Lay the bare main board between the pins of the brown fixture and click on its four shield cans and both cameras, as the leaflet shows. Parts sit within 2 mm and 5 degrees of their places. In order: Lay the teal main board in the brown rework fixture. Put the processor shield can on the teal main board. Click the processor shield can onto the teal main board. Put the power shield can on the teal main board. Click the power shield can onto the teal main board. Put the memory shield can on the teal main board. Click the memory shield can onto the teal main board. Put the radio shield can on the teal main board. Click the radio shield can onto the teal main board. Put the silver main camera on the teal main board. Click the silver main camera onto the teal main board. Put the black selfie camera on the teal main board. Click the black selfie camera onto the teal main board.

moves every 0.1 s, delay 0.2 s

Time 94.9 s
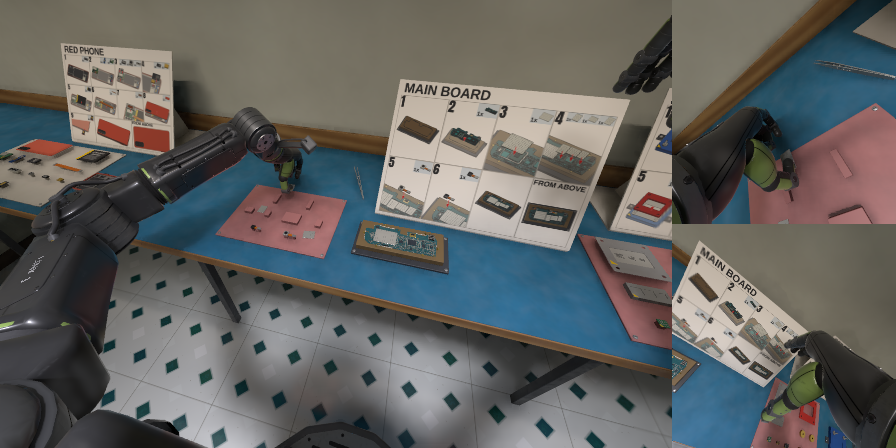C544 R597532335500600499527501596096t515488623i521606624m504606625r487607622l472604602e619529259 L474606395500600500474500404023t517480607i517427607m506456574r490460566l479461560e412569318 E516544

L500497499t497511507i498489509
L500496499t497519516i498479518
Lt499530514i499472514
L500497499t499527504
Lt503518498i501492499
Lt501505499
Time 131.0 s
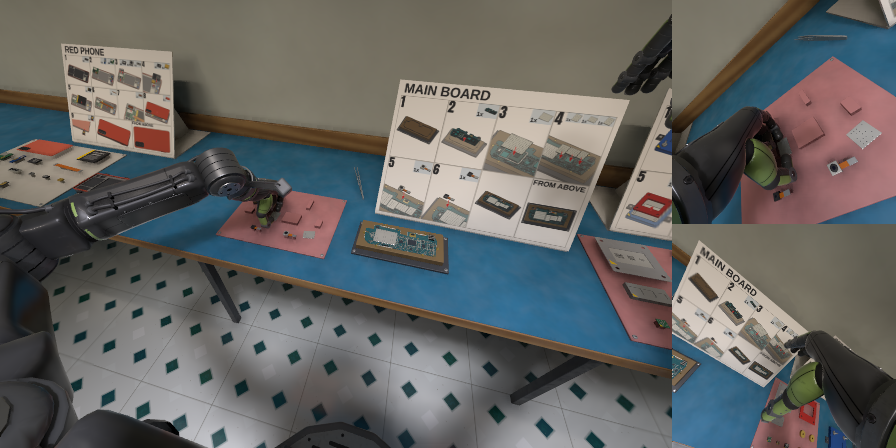C544 R597532336500600499527501596096t515488623i521606624m504606625r487607622l472604602e619529259 L464613370500600500473500404013t517473606i517433607m506456574r490460566l478461560e393568303 E516544

L500498498t500498499i500504499m500500497r500500497l500500497
L500494499m500500497l501500497
L500490500t500497499m500500497r500500497
L500490499t501496499i501505499m500500497r500500497l501499498
L500491499m500500497l500500498
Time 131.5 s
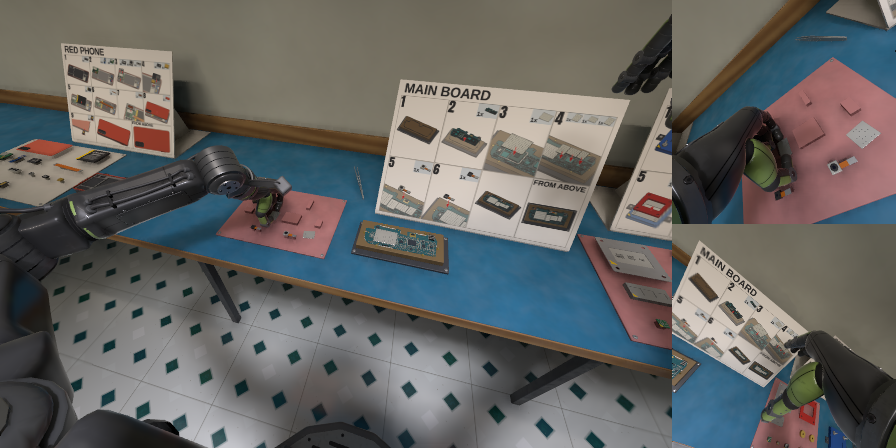C544 R597532336500600499527501596096t515488623i521606624m504606625r487607622l472604602e619529259 L464611369500600500473500404013t517473606i517434608m506456571r490460563l479460557e393568303 E516544

L500491499m500500497r500500497l500500498
L500493499t500496498m500500497l500500498
L501496499
Lm500499498r500499499l500499498
hold
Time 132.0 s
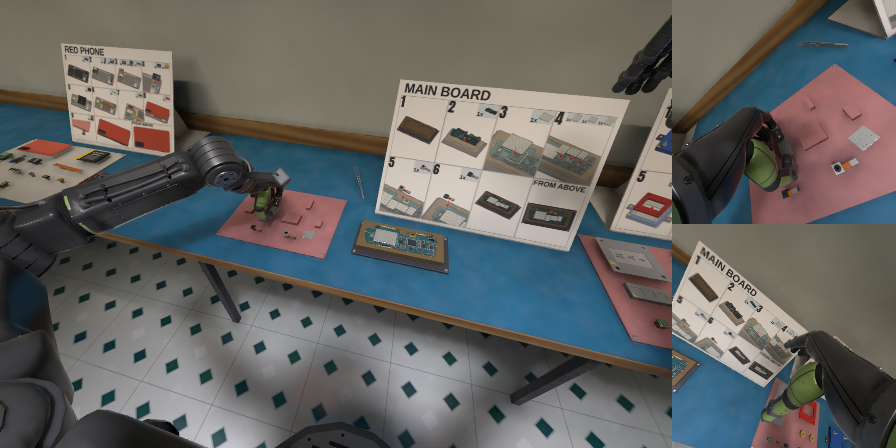C544 R597532336500600499527501596096t515488623i521606624m504606625r487607622l472604602e619529259 L464608369500600500473500404013t518473607i518434608m506456566r490460559l479460554e393567304 E516544

hold
L503497506t499497499r500499499
L506495513499501500500
L510495520
L513497527499500501500
L516500536498500501500e530498524
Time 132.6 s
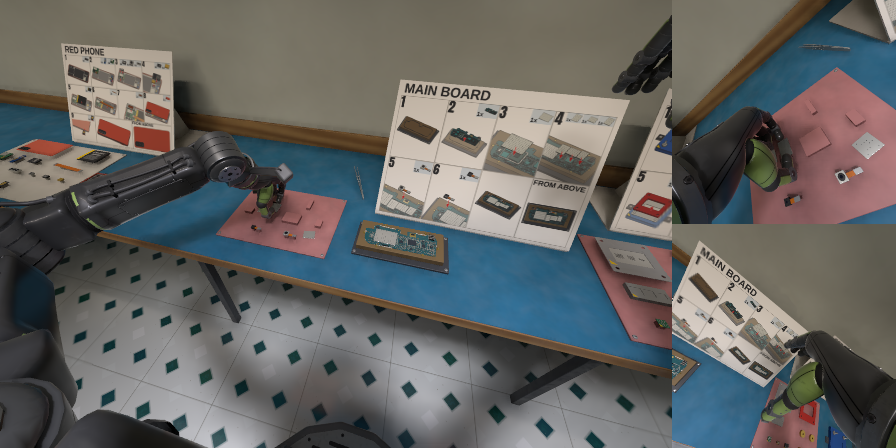C544 R597532336500600499527501596096t515488623i521606624m504606625r487607622l472604602e619529259 L466607372500600499473499404013t517473607i518434608m506455565r490459558l478459552e395567306 E516544

L519502541498500501500e537499526
L518502538499500501500e536501522
L515504530499500500500
L510506521500500500500
L506507513
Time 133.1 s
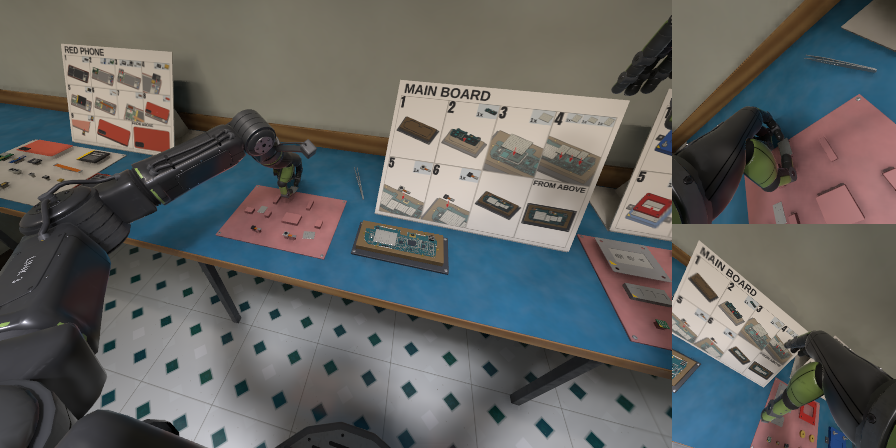C544 R597532336500600499527501596096t515488623i521606624m504606625r487607622l472604602e619529259 L474608391498600495472495404013t517473607i518434608m506455565r490459558l478459552e412567318 E516544

L502505506500500500500
hold
L500500499501500500500
L500499499
hold
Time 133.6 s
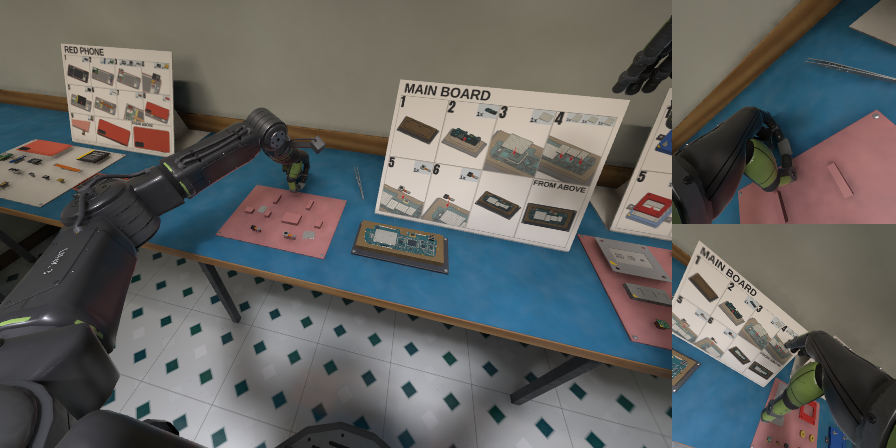C544 R597532335500600499527501596096t515488623i521606624m504606625r487607622l472604602e619529259 L477611398498600494472493404013t517473607i518434608m506455565r490459558l478459552e419568321 E516544

hold
L500502499500499500500
L500505499500498500500
L500505499
L500502499
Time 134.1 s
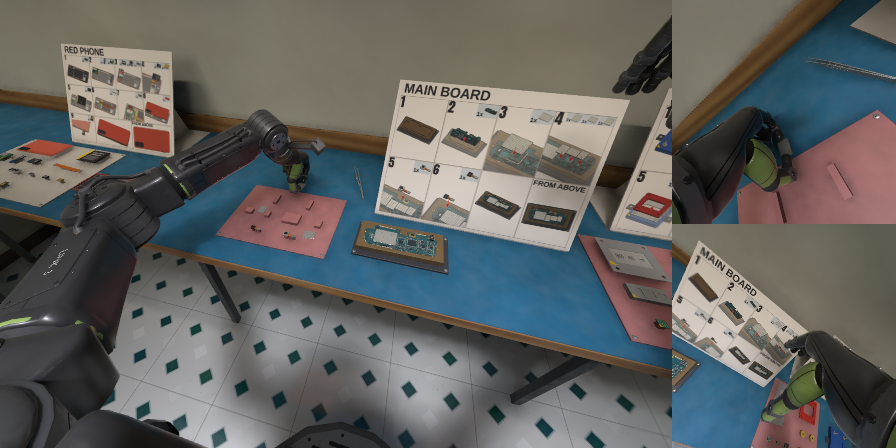C544 R597532335500600499527501596096t515488623i521606624m504606625r487607622l472604602e619529259 L478612398498600494473494404013t517473607i518434608m506455565r490459558l478459552e419568321 E516544

L499501499
hold
hold
Lt500498500i500503499
L500499499t500500501i500501500
Lt500502500i500498500
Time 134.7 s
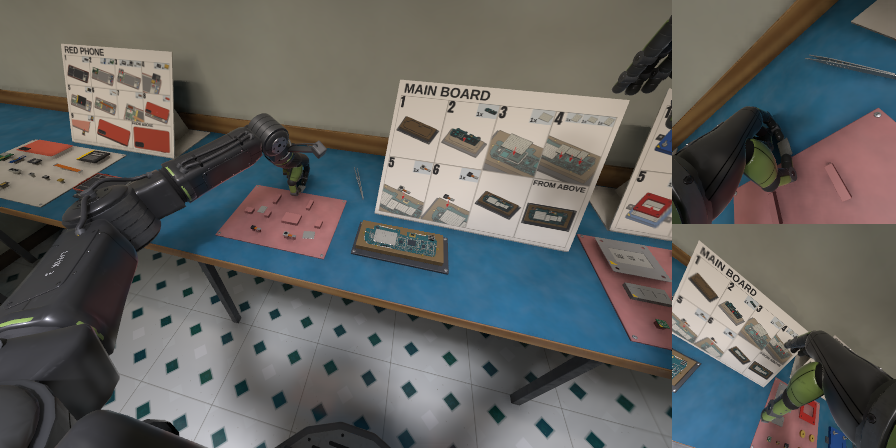C544 R597532335500600499527501596096t515488623i521606624m504606625r487607622l472604602e619529259 L477613398498600494474494404013t517473607i518434608m506455565r490459558l478459552e419569321 E516544

Lt500505501i500495500
L500499499t499510500i499489499m500501502r500500502l500500502
Lt498510500m500501505
Lt498510500i499495499m500501507r500501506l500502505
Lt499506499m500500506l500501503
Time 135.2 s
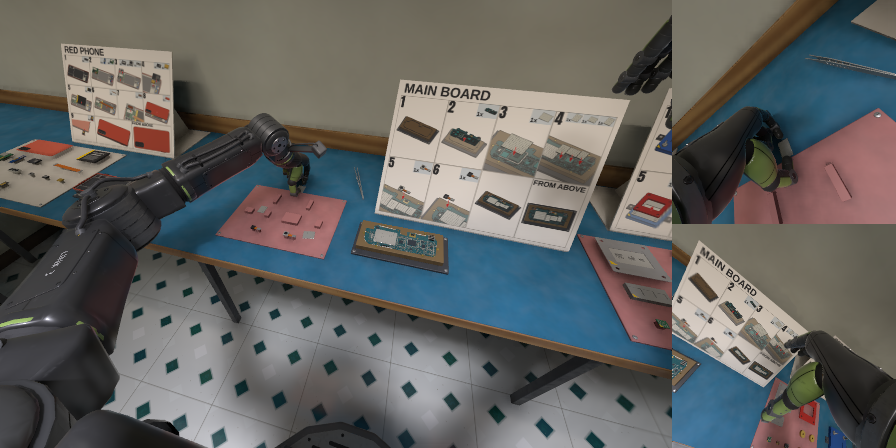C544 R597532335500600499527501596096t515488623i521606624m504606625r487607622l472604602e619529259 L478613398498600494474494404021t517478607i517428608m506455565r490459558l478459552e419569321 E516544

Lm500500504r500501504l500500503
Ll501500502
Lm500500501r500500502l501501503
L499500499498500500500t501501498l500500501
L499500499497500501500l500500501
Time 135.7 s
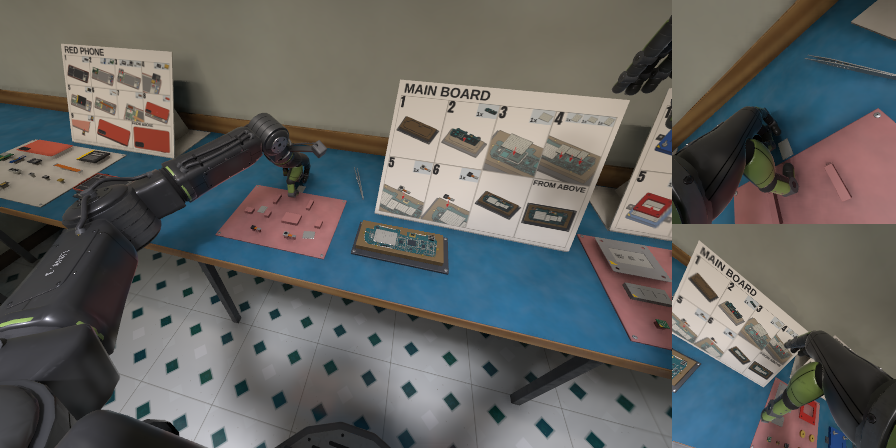C544 R597532335500600499527501596096t515488623i521606624m504606625r487607622l472604602e619529259 L478613398498600494474494404031t515485607i516423607m506456574r491460565l479460558e419569321 E516544

L499500497
L499500496t501501498
L498500495t500499499i500501500
L498500494t500499499
L498500494t500499499
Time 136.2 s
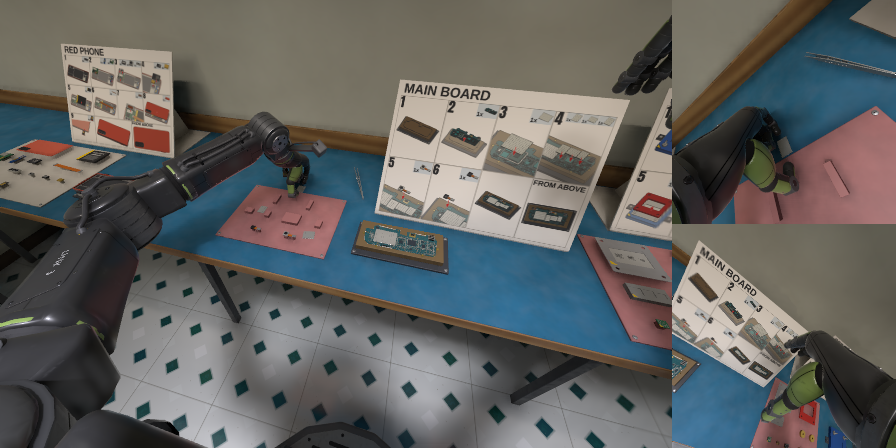C544 R597532335500600499527501596096t515488623i521606624m504606625r487607622l472604602e619529259 L477613397497600492474491404029t516484607i516423607m506456574r491460566l479461559e420569321 E516544

L499500495i500501501
L499499496
L499500496
L499500497t500501500
hold
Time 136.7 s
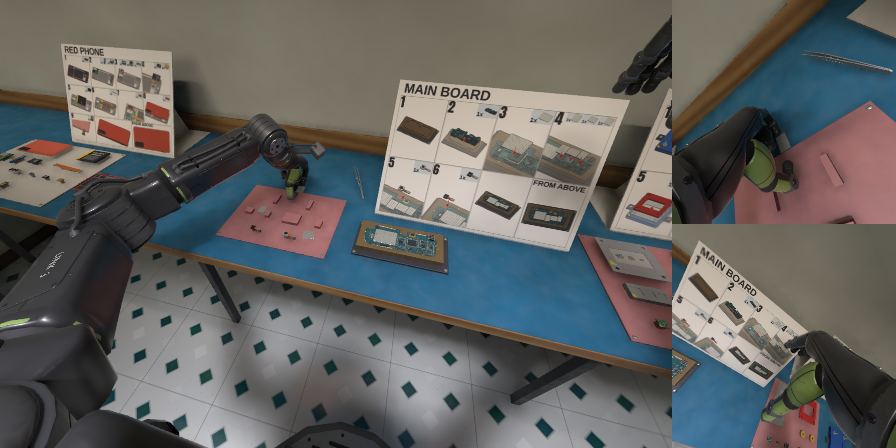C544 R597532335500600499527501596096t515488623i521606624m504606625r487607622l472604602e619529259 L477613395497600492474492404027t516482606i516423608m506456574r491460566l479461559e418569321 E516544

hold
L499500498
L499500497
L499500497i500502500
L499501497
L499501497
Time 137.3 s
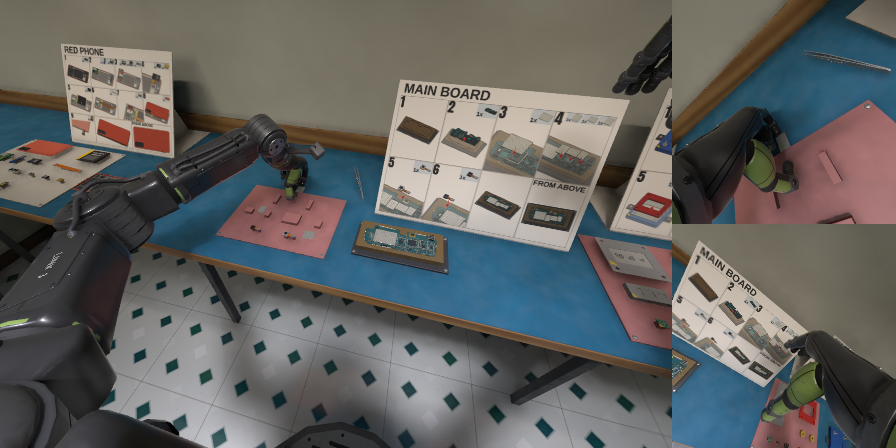C544 R597532335500600499527501596096t515488623i521606624m504606625r487607622l472604602e619529259 L476613394498600492474492404028t516483606i516422608m506456574r491460566l479461559e417569320 E516544

Li500504500
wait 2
L499500498i501505499
L499499498i501506499
L499498498
L499497498
L500495498i500507499
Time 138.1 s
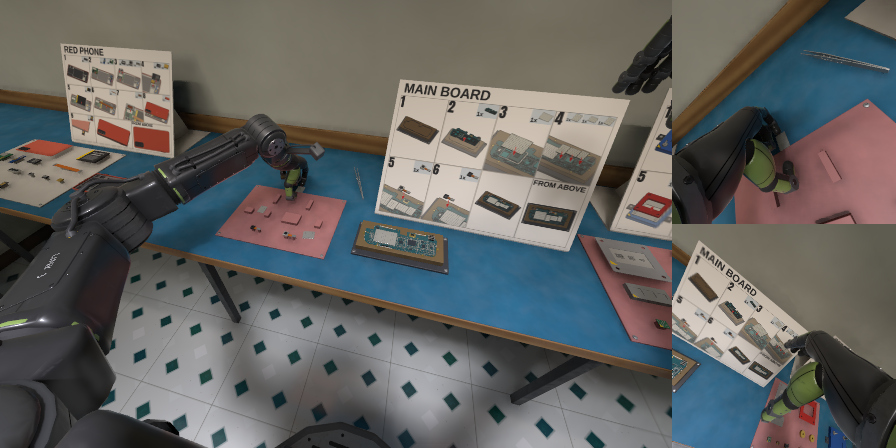C544 R597532335500600499527501596096t515488623i521606624m504606625r487607622l472604602e619529259 L476613394497600492474491404029t516483606i516421608m506456574r491460566l479461559e417569320 E516544

L499494498
L499494497i501508498
L499494496
L499495496i501508498
L499497496
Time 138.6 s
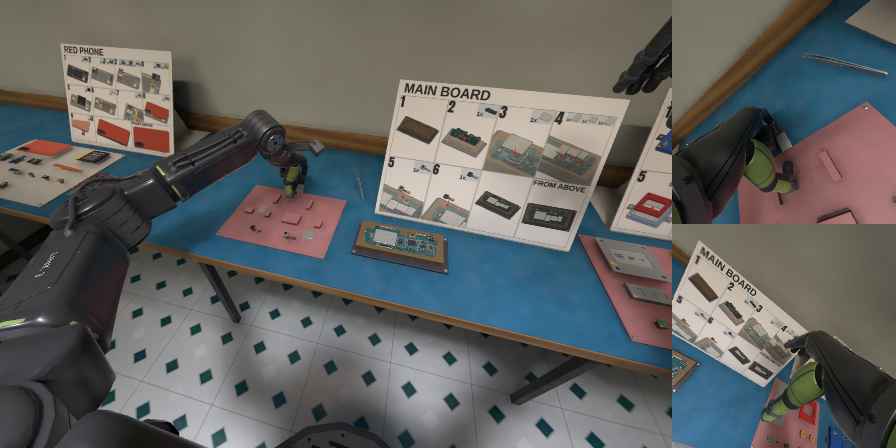C544 R597532335500600499527501596096t515488623i521606624m504606625r487607622l472604602e619529258 L476610394497600492474492404029t516483606i516422608m506456574r491460566l479461559e416569320 E516544

L499498495
L499499495
L499500496
hold
Li500502501
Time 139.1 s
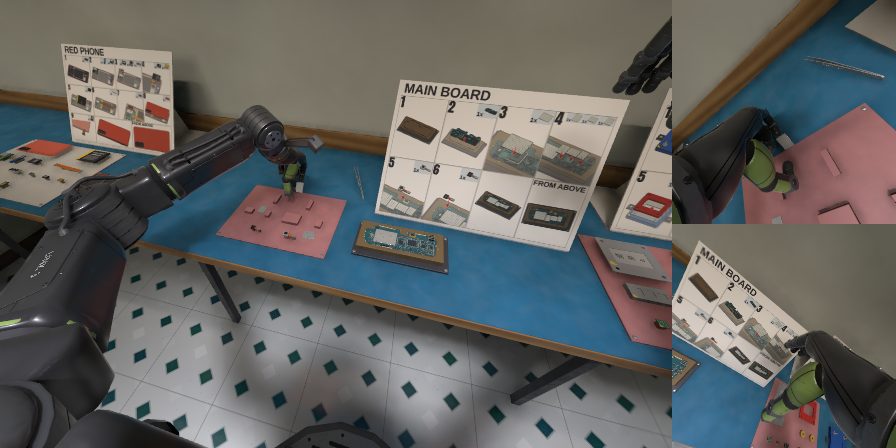C544 R597532335500600499527501596096t515488623i521606624m504606625r487607622l472604602e619529259 L476608393498600492474492404026t516483606i517426606m506456574r491460566l479461559e416568320 E516544

Li500501502
Li499500502
Li499499502
hold
Li500500501
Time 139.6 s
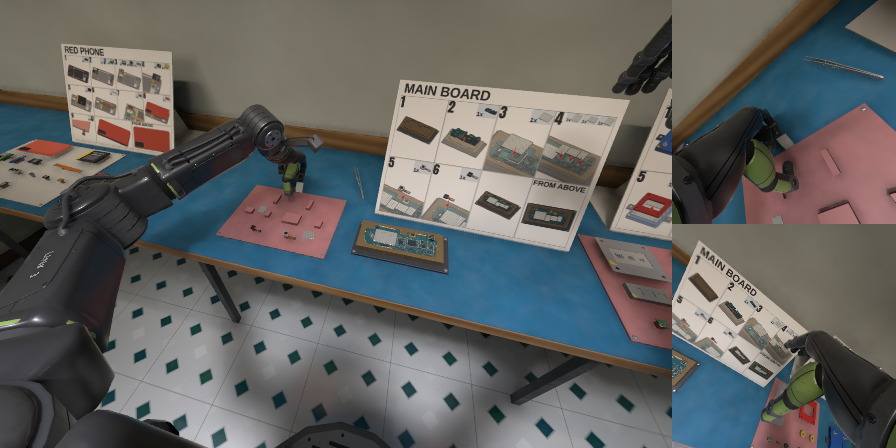C544 R597532336500600499527501596096t515488623i521606624m504606625r487607622l472604602e619529259 L476608393498600492474492404027t516483606i516426607m506456574r491460566l479461559e416568320 E516544

Li500501500
hold
hold
L499501498i500503500
L499500498
L499499498
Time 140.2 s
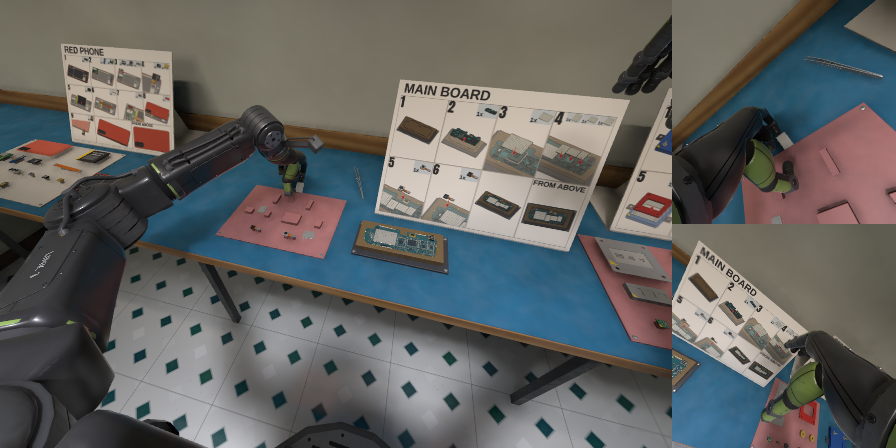C544 R597532335500600499527501596096t515488623i521606624m504606625r487607622l472604602e619529259 L476608393498600492474492404028t516483606i516422608m506456574r491460566l479461559e416568320 E516544

L499498498
hold
L499498498i500503499
L499498497
L499497496
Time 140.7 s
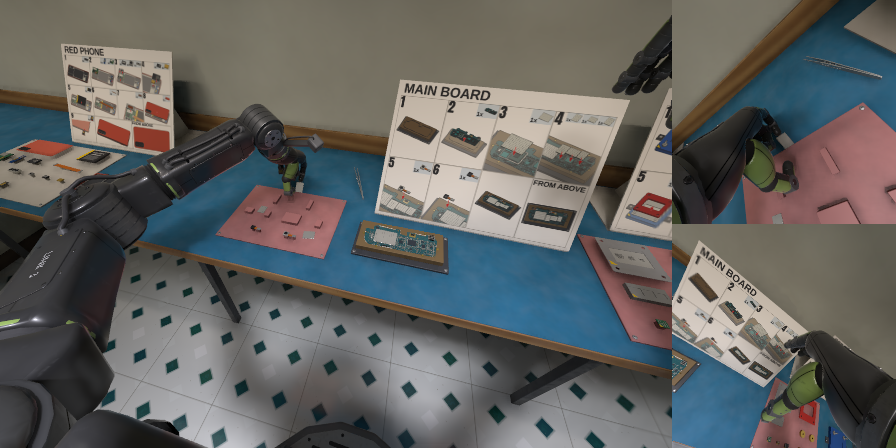C544 R597532335500600499527501596096t515488623i521606624m504606625r487607622l472604602e619529259 L476607392497600492474491404028t516483606i516424608m506456574r491460566l479461559e415567320 E516544

L499497495i500501500
L499498494i500500501
L498498494i500499501
L498497495i500498500
L499498495
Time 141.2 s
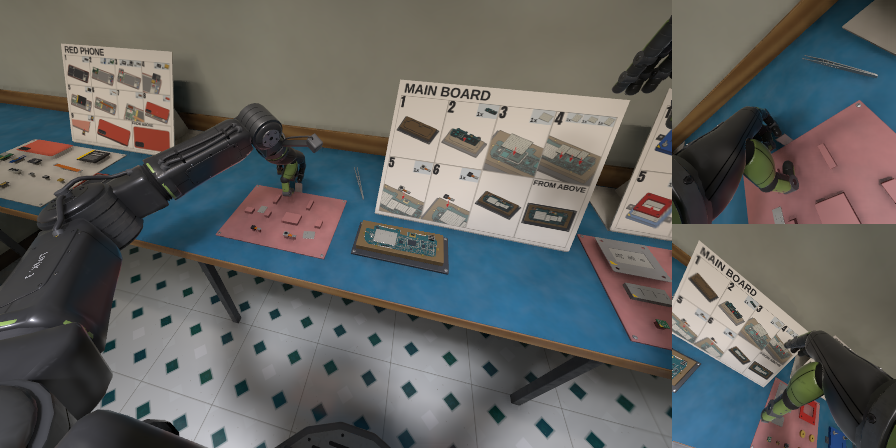C544 R597532335500600499527501596096t515488623i521606624m504606625r487607622l472604602e619529259 L475607390497600492474491404027t516483606i516426607m506456574r491460566l479461559e414567319 E516544

L499498495
L499498495
L499499495
L499499495
L499498495
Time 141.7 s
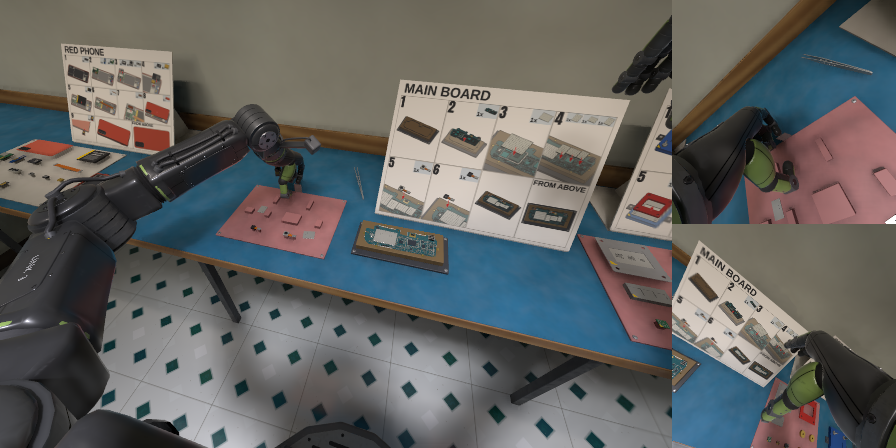C544 R597532335500600499527501596096t515488623i521606624m504606625r487607622l472604602e619529259 L475606388497600492474491404028t516483606i516424607m506456574r491460566l479461559e412567318 E516544

L499498496
L499499497
L499499498
hold
hold
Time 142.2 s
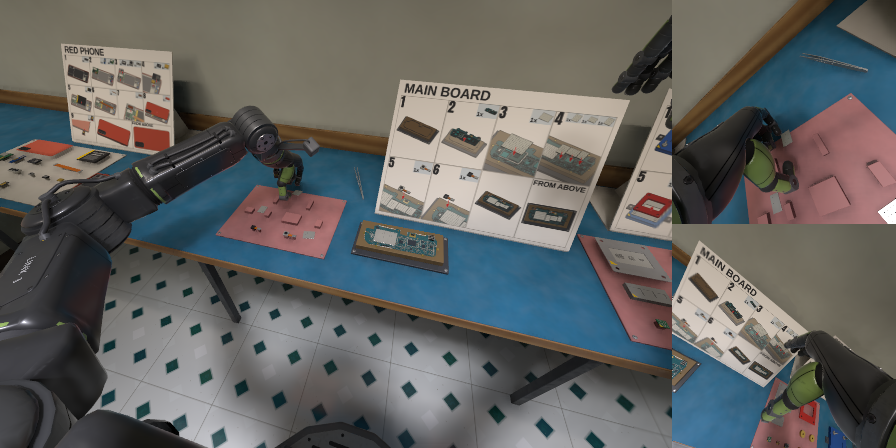C544 R597532336500600499527501596096t515488623i521606624m504606625r487607622l472604602e619529259 L474606386497600492474491404028t516483606i516424607m506456574r491460566l479461559e411567317 E516544

hold
L501496502501501499500t500495500i500505500
L502494507503502499500e502496502
L503498512504503499500t501496500i501505500
L504505515505503499500t501498500i500502500
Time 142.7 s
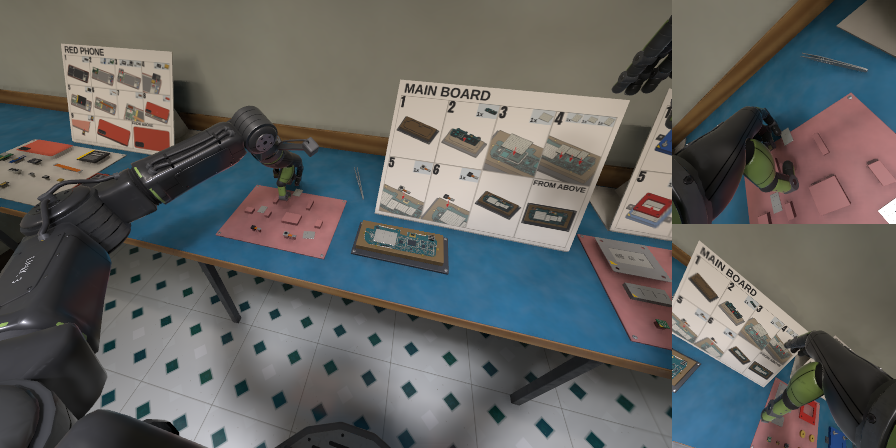C544 R597532336500600499527501596096t515488623i521606624m504606625r487607622l472604602e619529259 L474606386498600492473492404026t516482606i516425607m506456574r491460566l479461559e411567317 E516544

L503509512504503498500
L501509505503502499500t500503500i500501500
L500505501502501499500t500499499i501504499m500500499r500500499l500500499
Lt500499500i500501500m500500501r499500500l501500500
Lt500496499i500502499m500500499r499500499l500500499
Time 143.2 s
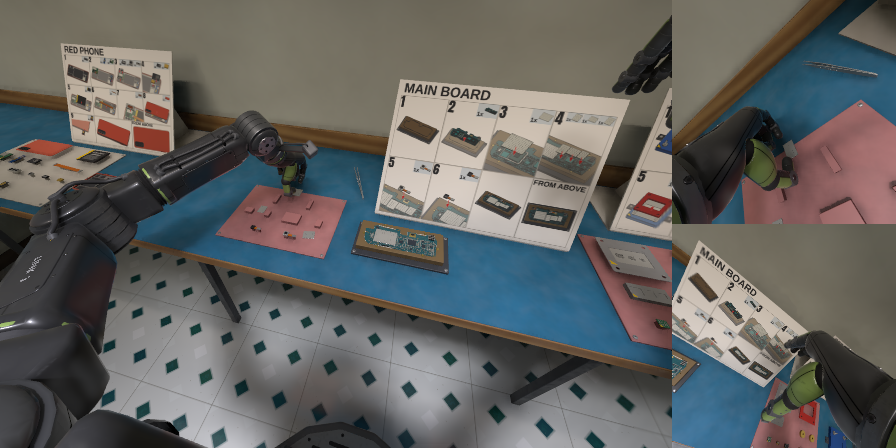C544 R597532336500600499527501596096t515488623i521606624m504606625r487607622l472604602e619529259 L476608393500600499468499405020t517478606i517430607m506456574r491460566l479461559e412568318 E516544

Lt500499500i499498501m500500501r500500501l500500501
hold
hold
L500502499500499500500i500499500
L500505499501497501500
L500507499
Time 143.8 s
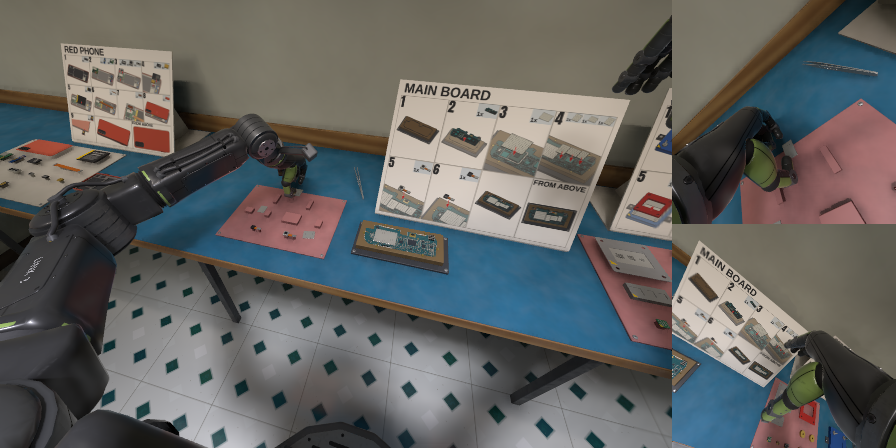C544 R597532335500600499527501596096t515488623i521606624m504606625r487607622l472604602e619529259 L476609393500600500468500405018t517476606i517430608m506456574r490460567l479461560e412569318 E516544

L500506499500499500500
L500504499
L500502499
L500501499
hold
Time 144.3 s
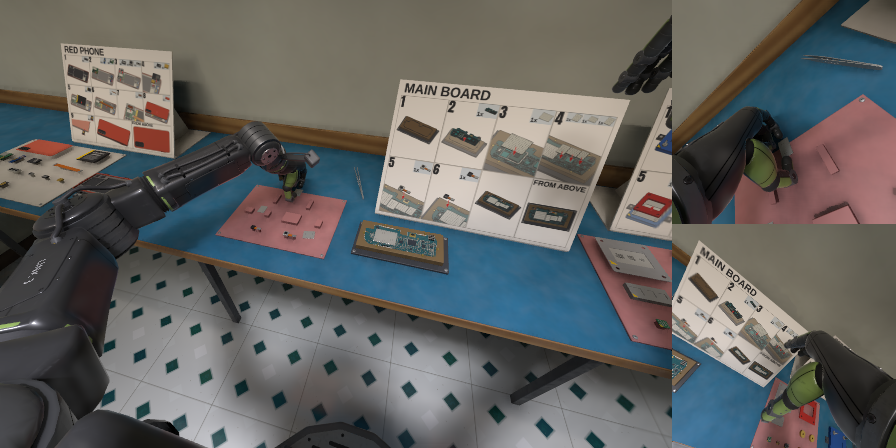C544 R597532335500600499527501596096t515488623i521606624m504606625r487607622l472604602e619529259 L476613393500600500471500404018t517476606i517430608m506456574r490460567l479461560e412570317 E516544

Lt500501501
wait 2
Lt501496501i501505500
hold
L500501500i501505500
L500501500t500497500i500505500
Lt500501499i500501499r500500499
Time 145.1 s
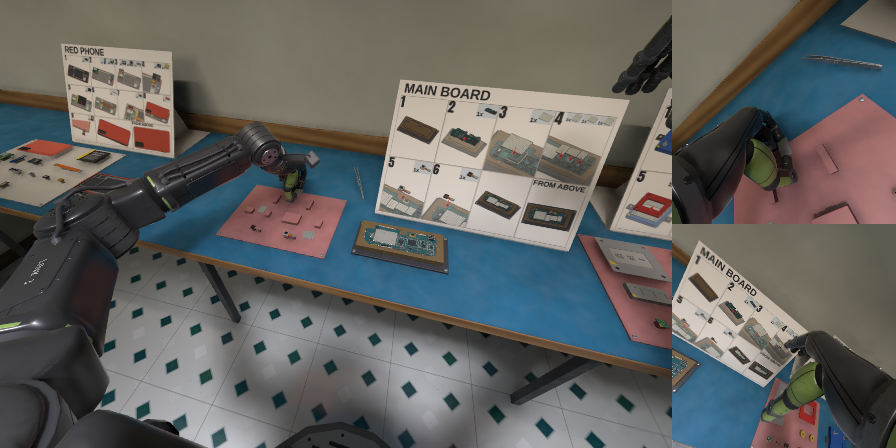C544 R597532336500600499527501596096t515488623i521606624m504606625r487607622l472604602e619529259 L476613393500600500471500404014t517474606i518434608m506456574r490460567l479461560e412570318 E516544

Lt500498499i500503498m500500497r500500497l500500498
Ll501500497
Lt500497500i500504499m500500497r500500497
L500500499t500497499m500500497r500500497l501500497
L500498499i501505498m500500497r500500497
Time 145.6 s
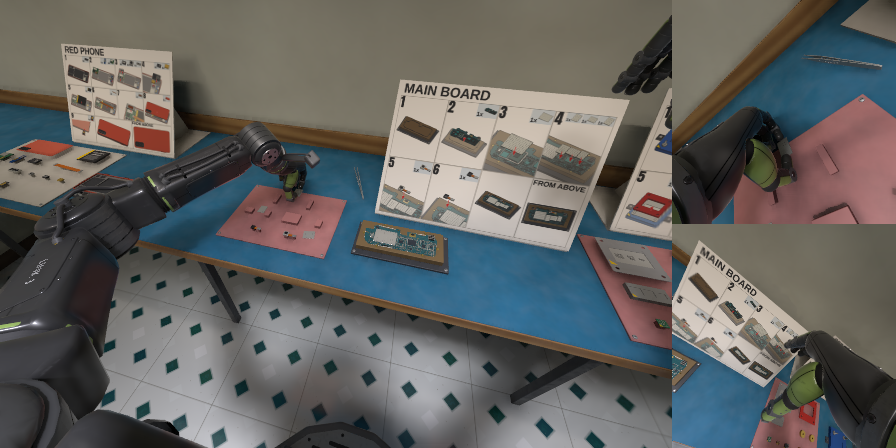C544 R597532336500600499527501596096t515488623i521606624m504606625r487607622l472604602e619529259 L476613393500600500471500404013t517473606i517434608m506456572r490460564l479461558e412570318 E516544

L500496499m500500497r500500497l500500498
L500493500m500500497r500499497l500500498
L500491499
L500492499m500500497l500499498
L500494499m500499498r499499499
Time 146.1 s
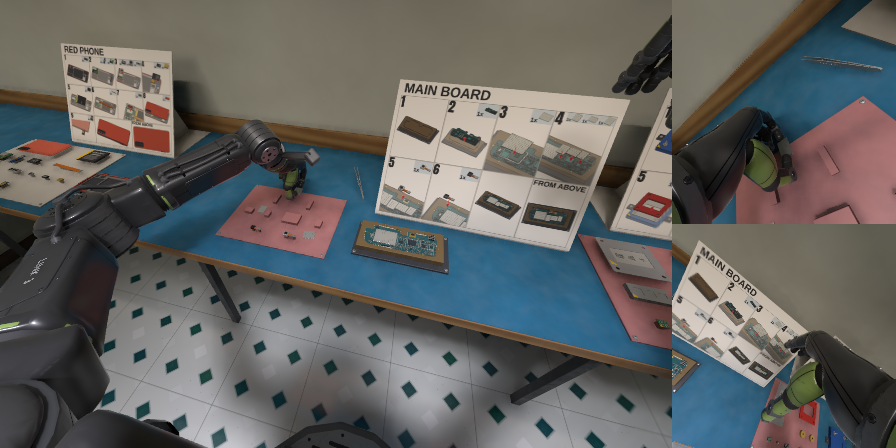C544 R597532336500600499527501596096t515488623i521606624m504606625r487607622l472604602e619529259 L476611393500600500471500404013t517473607i518434608m506456567r491460559l479461554e412570318 E516544

L500496499
hold
hold
hold
L504494496
L509489492
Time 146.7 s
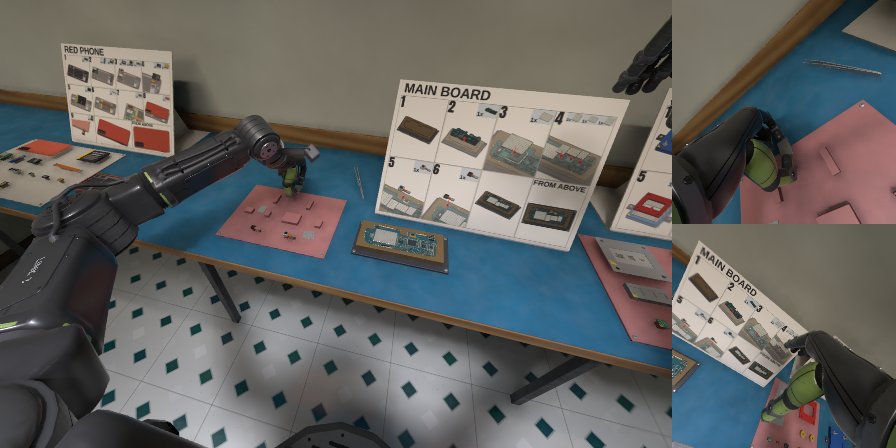C544 R597532335500600499527501596096t515488623i521606624m504606625r487607622l472604602e619529259 L476609393500600500471500404014t517473607i518434608m506455565r490459558l479460552e412569318 E516544

L516488486500500499500
L523490481
L531491475e511498506
L537492470e513496507
L540494468499500499500
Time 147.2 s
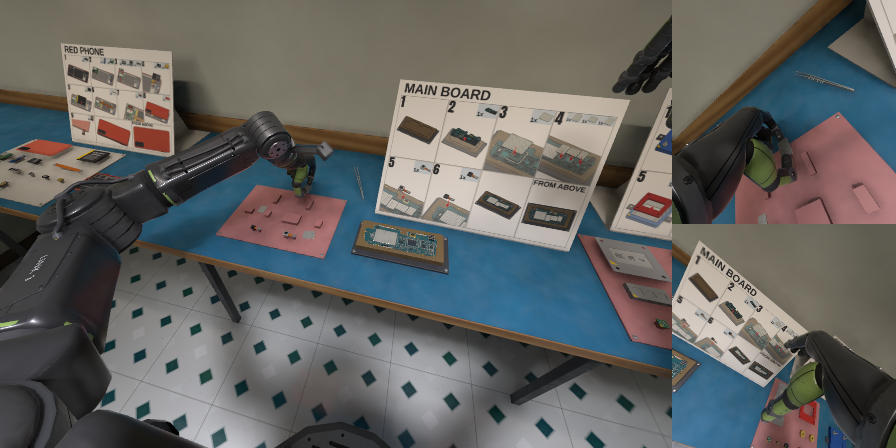C544 R597532335500600499527501596096t515488623i521606624m504606625r487607622l472604602e619529259 L485605386501600500471500404014t517473607i518434608m506455565r490459558l479460552e414568319 E516544

L540496467
L539497468500501499500
L539498468500501499500
L539499468499500499500
L540500467499500499500e531501508
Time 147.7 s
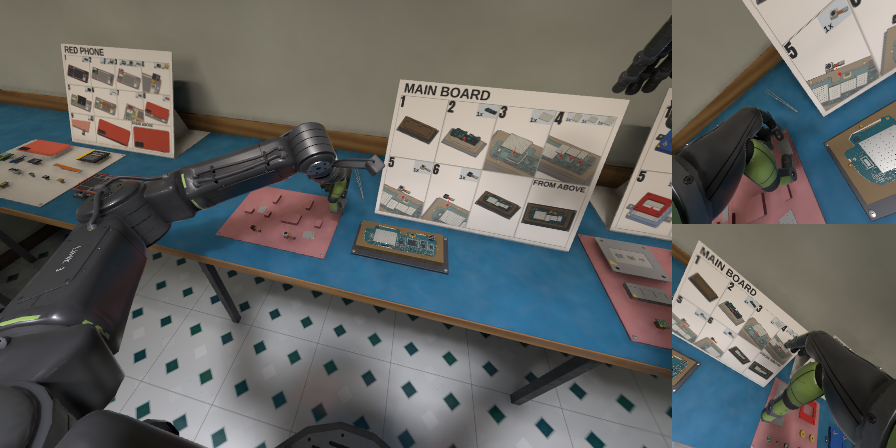C544 R597532336500600499527501596096t515488623i521606624m504606625r487607622l472604602e618529259 L506603369502600500470501405014t517473607i518434608m506455565r490459558l479460552e423569323 E516544

L540501467e532500507
L538501469500501499500
L533502473
L526504477499500499500
L519505483
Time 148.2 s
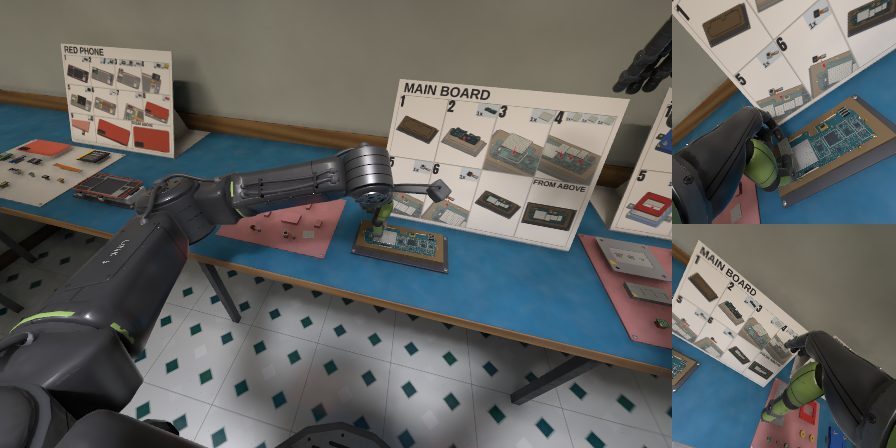C544 R597532335500600499527501596096t515488623i521606624m504606625r487607622l472604602e618529259 L528603351504600499470500405014t517473607i518434608m506455565r490459558l479460552e440570327 E516544

L513505489
L506503494
hold
L499500499
hold
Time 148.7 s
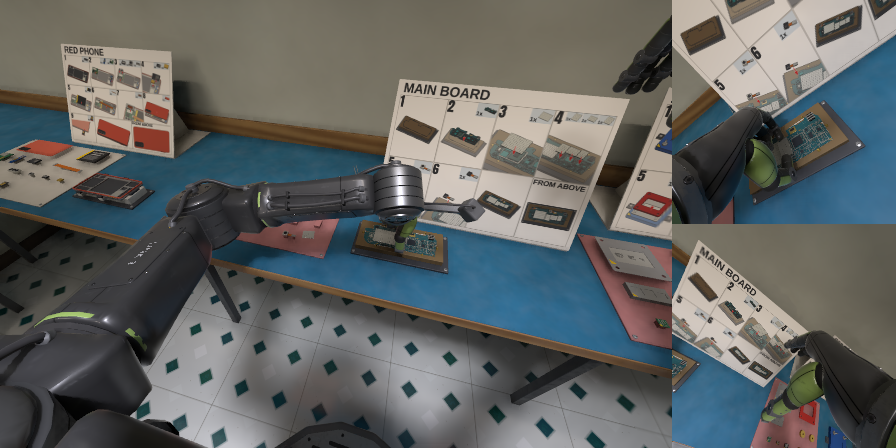C544 R597532336500600499527501596096t515488623i521606624m504606625r487607622l472604602e618529259 L536606345505600498470500405014t517473607i518434608m506455565r490459558l479460552e450572327 E516544

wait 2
L499501499
L498503499501501500500
L498504499
L499503500
L499501500
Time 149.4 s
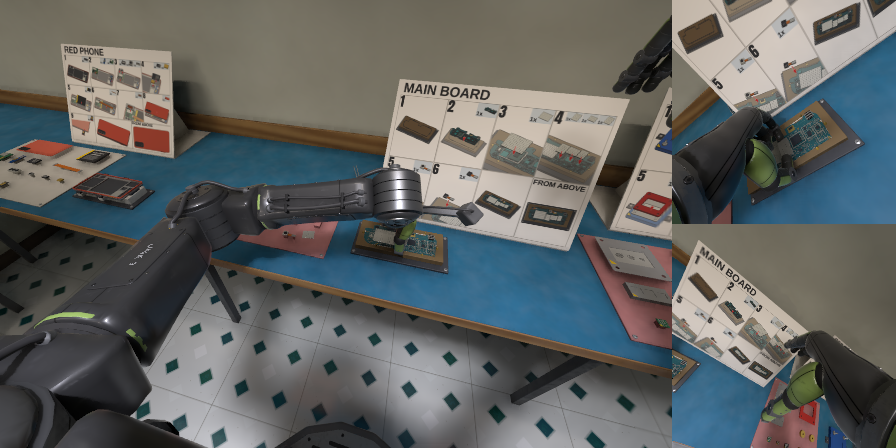C544 R597532336500600499527501596096t515488623i521606624m504606625r487607622l472604602e618529259 L536607344505600499469500405014t517473607i518434608m506455565r490459558l479460552e450573327 E516544

L499500499
hold
hold
L499499500
hold
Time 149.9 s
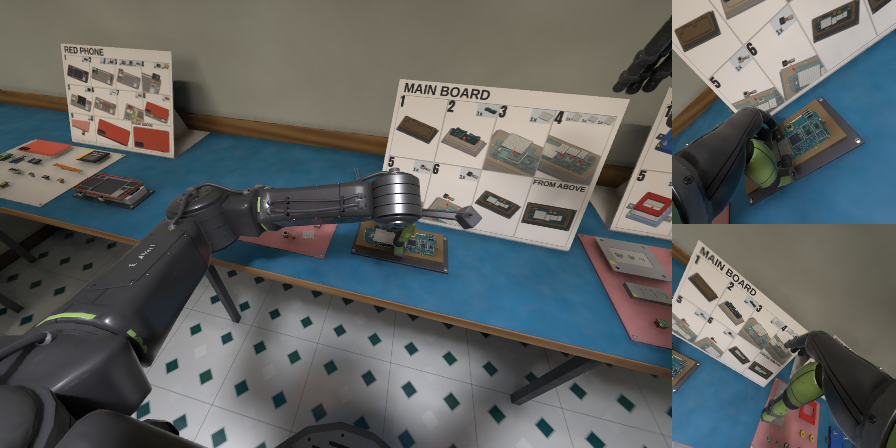C544 R597532336500600499527501596096t515488623i521606624m504606625r487607622l472604602e618529259 L536608344505600499469501405014t517473607i518434608m506455565r490459558l479460552e449573327 E516544

Lt499499499i500503499
Lt499500500i500501500
Lt500502500i500498500
Lt500505500i500495500
Lt500507500i499491500m500501502r500500502l500500502
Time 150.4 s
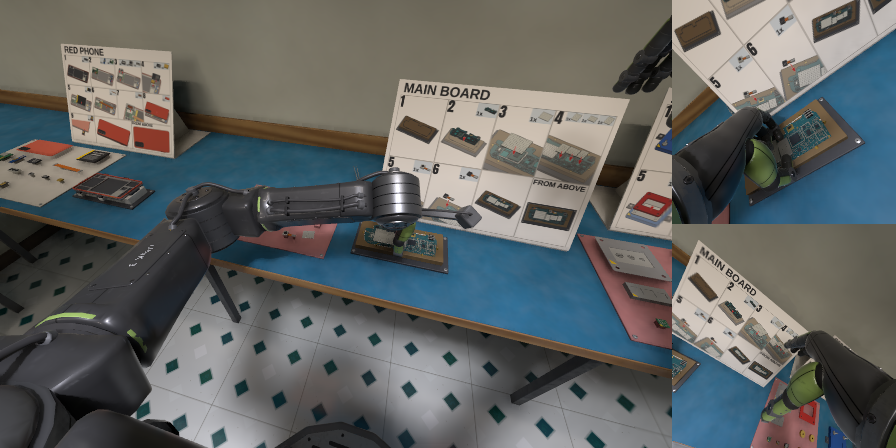C544 R597532336500600499527501596096t515488623i521606624m504606625r487607622l472604602e618529259 L536608345505600499469501405014t517473607i517434608m506455565r490459558l479460552e449573327 E516544

Lm500501505r500500503l501502503
Li499497500m500500506r500500504l501502503
Lm500500506r500500504l501502503
Lm500500504l500500502
Lm500500503r500500502
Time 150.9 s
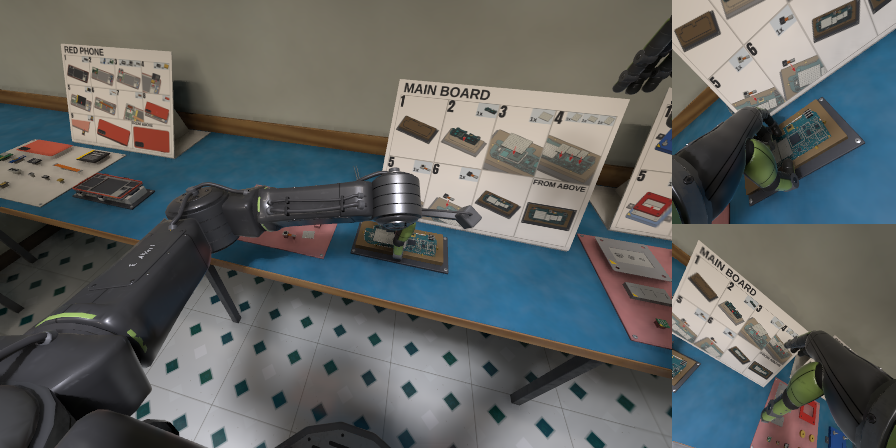C544 R597532336500600499527501596096t515488623i521606624m504606625r487607622l472604602e618529259 L536608345505600499469501405025t517481607i516425608m506456570r490459562l479461556e449573327 E516544

L499498499r500500502l500500501
L499496499l500500502
L499495499
L499494500r500501501
L499495500
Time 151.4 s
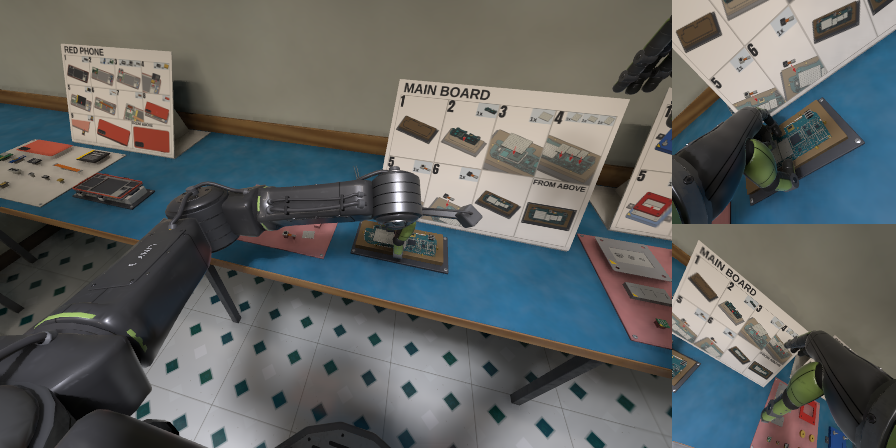C544 R597532336500600499527501596096t515488623i521606624m504606625r487607622l472604602e618529259 L536607345505600499469501405025t517481607i516426608m506456574r490459565l479462559e449573327 E516544

hold
hold
hold
L497499493500499501500
L495500487500498502500
L494501486501497503500e504498500
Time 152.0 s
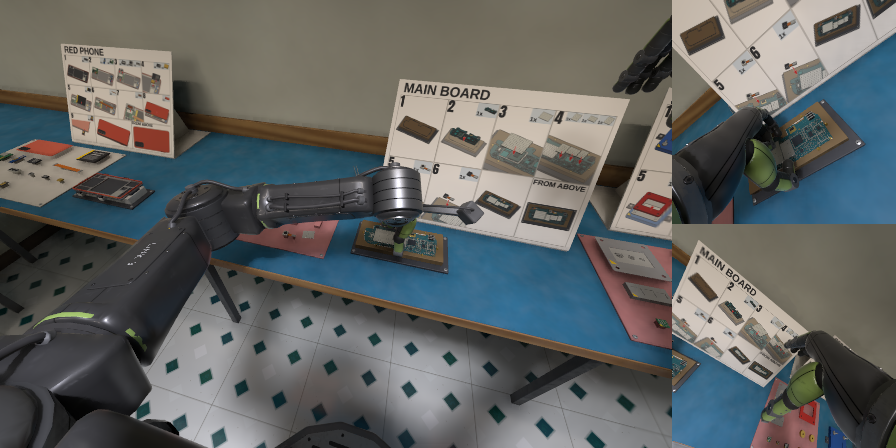C544 R597532336500600499527501596096t515488623i521606624m504606625r487607622l472604602e618529259 L536606344504600499469501405025t517481607i516426608m506456574r490460566l478462559e450572327 E516544

L495502488501498503500e505498500
L497502492500499502500e503499500
L498503497
L499503499
L499505500
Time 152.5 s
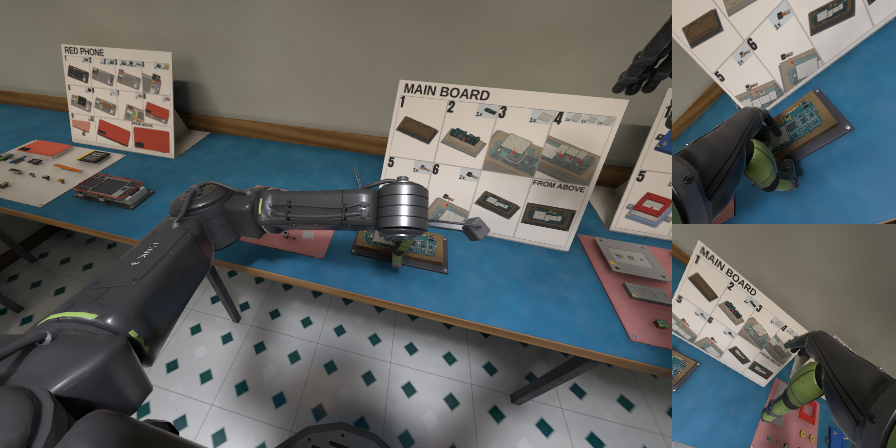C544 R597532336500600499527501596096t515488623i521606624m504606625r487607622l472604602e618529259 L533608339500600500473500404025t517481607i516426608m506456574r490460566l478462559e451572327 E516544

L499505499
L499505499
L499505499i500499501
hold
Li499498502
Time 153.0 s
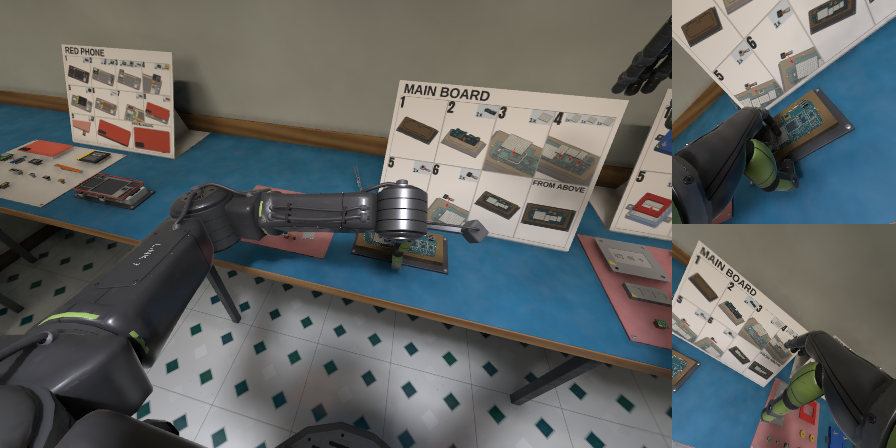C544 R597532336500600499527501596096t515488623i521606624m504606625r487607622l472604602e618529259 L534609339501600501473501404024t517481607i517427606m506456574r490460566l478462559e451573327 E516544

L499504498
Lt500496500i500503503
L499501498i500503502
L499498498i500504502
L499496498t500497500i500504501
L498493498t500497500i500504500
L494490500500499500500
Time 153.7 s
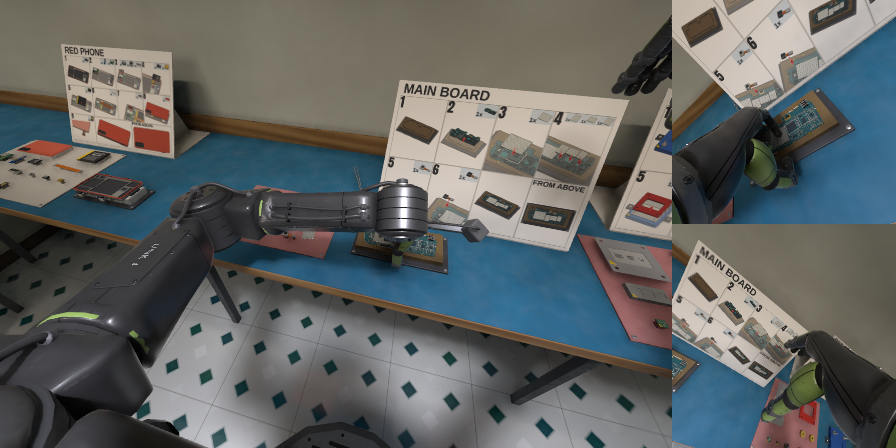C544 R597532336500600499527501596096t515488623i521606624m504606625r487607622l472604602e618529259 L534608339500600500473500404020t517477607i517429607m506456574r490460566l478462559e451573327 E516544

L489488503500498500500t500501499
L481489506500498500500t501497498i501505498m500500498r500500498l500499499
L472491508500497500500t500501500i500501500m500501500r500499500l500499500
L462493511500495500500t501496499i501505498m500500499r500500499l501499499
L456494513500495500500t500500501i500498501m500500501r500500501l501500501e460495496
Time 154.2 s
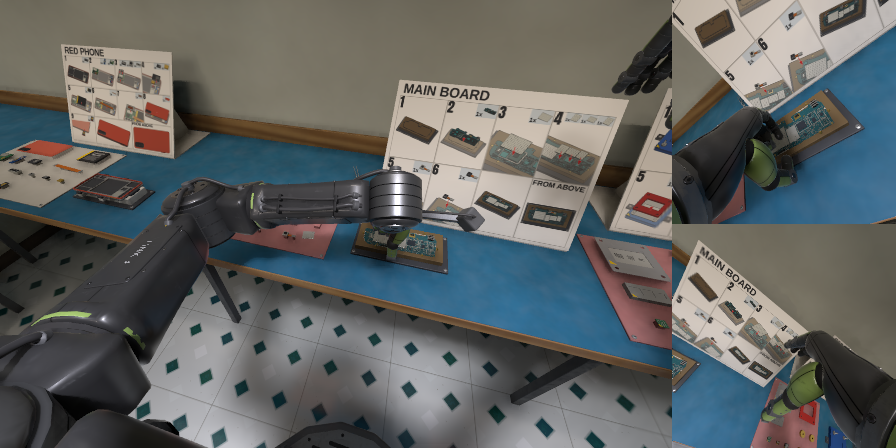C544 R597532336500600499527501596096t515488623i521606624m504606625r487607622l472604602e618529259 L529604340500600500475500403015t517474606i517434607m506456574r490460565l478461559e447571327 E516544

L453497514500495500500e457495493
L453499514500494500500e459497490
L454502513500494500500
L455504513500495500500
L461507511500496500500
